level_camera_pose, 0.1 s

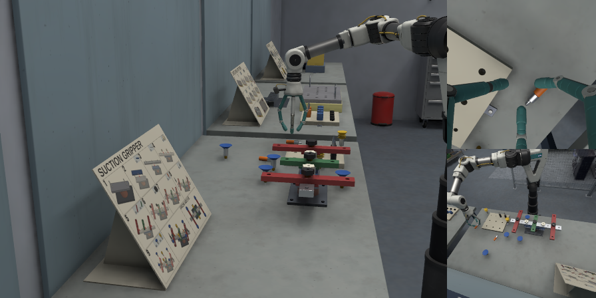R 284 526 2153, -1 100 0, 12 0 99, 44, tips 0 -28 199, 25 14 200, -25 14 199. Base. Camera 603, 0 27 96, 100 0 0
R571632788499600500512500599044t500500500i500500500m500500500 B500500500

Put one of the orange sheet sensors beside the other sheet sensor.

R570636799499600501484499599044
